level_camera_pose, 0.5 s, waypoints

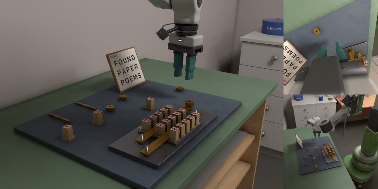R 131 290 925, 0 100 0, 69 0 -72, 33. Base. Camera 385, 0 36 93, 100 0 0
R533573481500600500569500428033 B500500500

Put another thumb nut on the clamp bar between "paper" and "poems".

R532581497500600500599500514033
